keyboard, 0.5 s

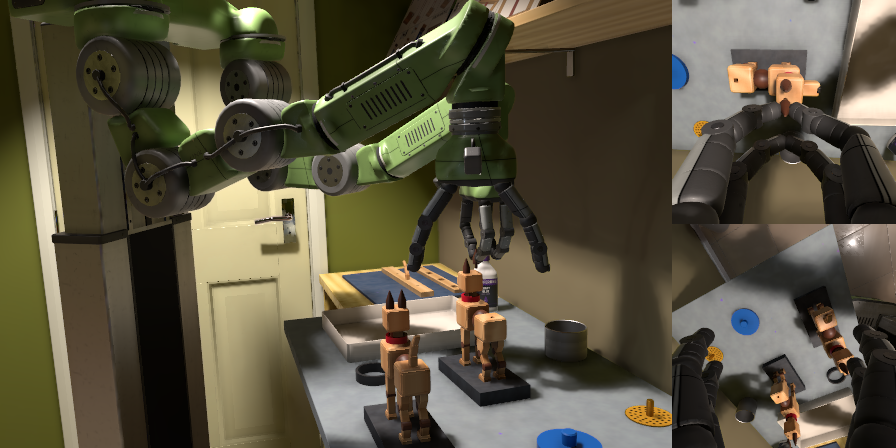R 162 165 731, 0 100 0, -97 0 22, 126, tips 18 -74 147, 18 74 147, -18 74 147, -18 -74 147. L 243 221 1018, 0 100 0, -23 0 97, 4, tips 19 11 146, 18 -10 146, -18 -3 146, -18 7 146. Base. Camera 436, -1 16 99, 100 5 0

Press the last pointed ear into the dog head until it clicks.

L> a1 f11 w1 i1 x4
